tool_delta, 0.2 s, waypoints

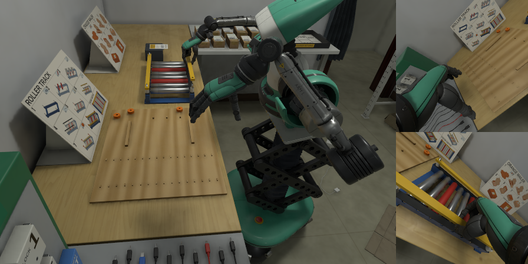R -24 588 1341, -1 100 1, -99 -1 -13, 7, tips 18 32 124, 18 61 125, 7 45 63, -10 43 56, -22 42 51. L 65 408 591, 0 100 0, 100 0 -5, 96, tips 15 12 123, 21 -106 124, 4 -106 125, -13 -107 122, -28 -104 102. Base. Camera 710, 3 62 78, 100 -4 0

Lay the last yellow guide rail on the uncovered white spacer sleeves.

R501500504500501500493t502520493i501480492m500499500r500500500l500500500 L500500500 B500500500
